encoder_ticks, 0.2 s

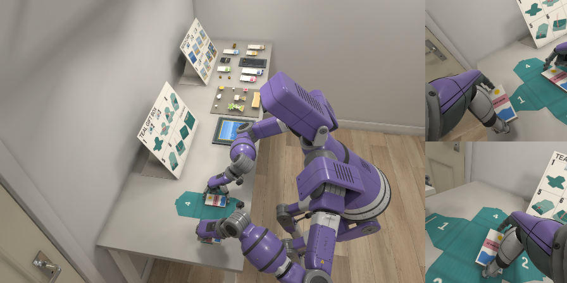R joints 88 17 -70 118 22 -99 92, 482 71 22, 5 27 -96, 99 -13 1, 63, tips 15 -6 124, 15 99 125, 6 45 63, -10 43 55. L joints 57 69 -13 124 68 -74 33, 487 276 90, -1 -16 -99, -99 14 -1, 58, tips 15 2 124, 15 -99 125, 7 -45 62, -10 -43 56. Torso joints 315. Base. Camera 398 848 1163, 8 -70 -71, -100 -6 -4
3053,2238,1251,3391,2301,927,3092,63,15,-6,124,15,99,125,6,45,63,-10,43,55,2698,2834,1904,3454,2824,1208,2419,58,15,2,124,15,-99,125,7,-45,62,-10,-43,56,315,0,0,2048

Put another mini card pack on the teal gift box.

3074,2249,1272,3412,2337,908,3058,70,15,-12,123,15,105,124,6,44,67,-10,42,59,2699,2834,1903,3454,2823,1208,2420,43,16,-8,125,15,-89,127,7,-45,62,-10,-44,56,315,0,0,2048
